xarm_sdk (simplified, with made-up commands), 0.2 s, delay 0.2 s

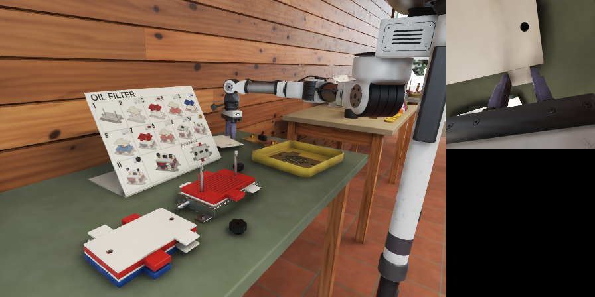R 856 -201 28, 1 0 -100, 92 -40 1, 35. Base. Camera 96 832 346, 59 -76 -29, -79 -62 2
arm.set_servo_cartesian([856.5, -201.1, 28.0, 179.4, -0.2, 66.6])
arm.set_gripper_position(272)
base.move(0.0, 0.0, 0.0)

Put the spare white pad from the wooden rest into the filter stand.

arm.set_servo_cartesian([856.5, -201.1, 37.6, 179.5, -0.2, 66.6])
arm.set_gripper_position(192)
